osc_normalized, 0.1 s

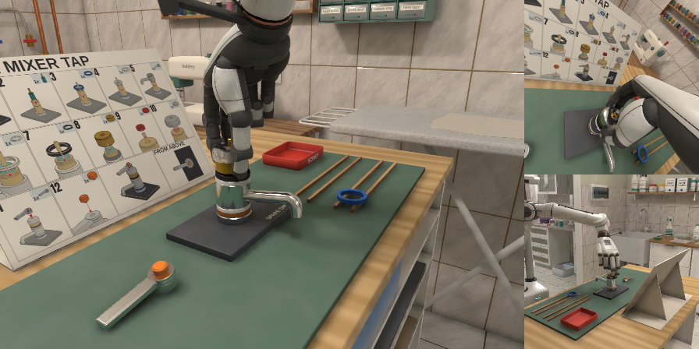R 602 357 123, 0 2 -100, 91 -40 -1, 53, tips 21 29 177, 34 104 178, 9 104 178, -14 57 94, -31 55 85. Camera 181 697 296, 68 -65 -35, -69 -72 -2

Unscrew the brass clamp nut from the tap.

[0.003, -0.003, 0.000, -0.001, -0.005, -0.233, 0.22, 0.000, 0.000, 0.000, 0.000, 0.000, 0.000, 0.000, 0.000, 0.000, 0.000, 0.000, 0.000, 0.000, 0.000, 0.000]
